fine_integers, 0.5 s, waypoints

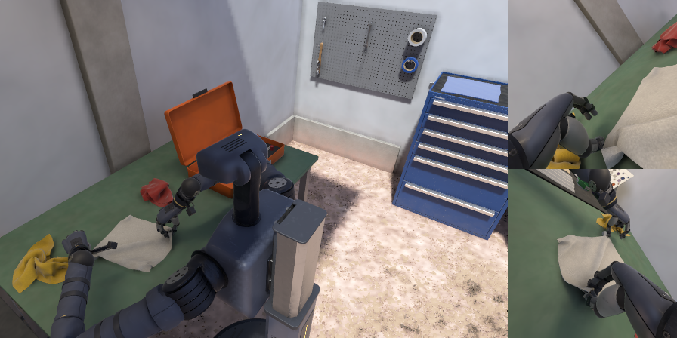R 442 -36 830, 0 0 -100, 62 78 0, 0, tips 16 41 122, 24 55 124, 6 54 124, -10 43 56, -22 42 51. L 658 195 833, 47 -19 -86, -80 33 -50, 40, tips 15 -19 124, 24 -74 125, 6 -74 125, -10 -41 65, -22 -39 59. Base. Camera -342 559 1803, 45 -68 -58, -83 -55 1
44183,-3562,83002,-10340,-29647,19,0,1571,4092,12207,2353,5511,12435,552,5351,12353,-1000,4288,5567,-2201,4207,5093,65827,19480,83256,-15471,23083,-6234,3993,1533,-1939,12405,2405,-7442,12541,639,-7422,12500,-1029,-4071,6537,-2166,-3881,5950,0,0,0

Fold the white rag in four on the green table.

44184,-3570,83004,-10341,-29647,20,7,1593,4300,12146,2316,5402,12379,594,5239,12315,-1076,4258,5588,-2129,4128,5127,65851,19767,83628,-15586,23214,-6103,4140,1518,-1927,12405,2405,-7542,12541,639,-7522,12500,-1032,-4075,6554,-2097,-3898,5933,-5,0,-2
